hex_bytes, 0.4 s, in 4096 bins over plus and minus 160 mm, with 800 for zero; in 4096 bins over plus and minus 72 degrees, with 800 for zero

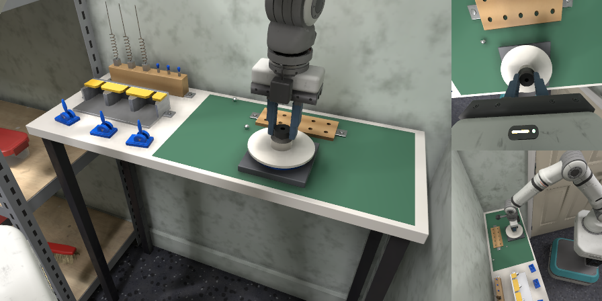R 97 360 536, 0 100 0, 91 0 -41, 29. Camera 1192, -1 60 80, 100 2 0

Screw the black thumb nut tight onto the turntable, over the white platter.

8008008008008007BFA3F
